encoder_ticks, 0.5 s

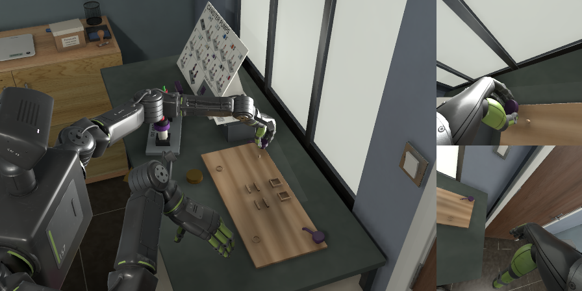R joints 107 19 -76 111 -106 103 -92, 427 -1 280, 0 0 -100, 100 0 0, 96, tips 15 -12 123, 21 106 124, 4 106 125, -13 107 122, -28 104 102. L joints 63 68 -62 63 50 -64 55, 528 640 50, -1 0 -100, -58 -82 0, 28, tips 15 -25 124, 21 -67 126, 4 -69 125, -13 -62 122, -27 -65 109. Torso joints 417. Base. Camera 565 -705 1183, -11 75 -65, 99 15 0
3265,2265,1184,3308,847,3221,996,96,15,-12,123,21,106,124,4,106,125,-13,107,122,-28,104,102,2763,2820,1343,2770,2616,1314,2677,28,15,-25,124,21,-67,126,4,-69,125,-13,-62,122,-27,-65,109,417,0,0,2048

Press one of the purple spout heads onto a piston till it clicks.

3264,2265,1184,3308,847,3221,996,96,15,-12,123,21,106,124,4,106,125,-13,107,122,-28,104,102,2754,3003,1383,2947,2683,1239,2690,14,16,-37,122,21,-58,124,4,-64,124,-13,-62,122,-27,-63,109,417,0,0,2048
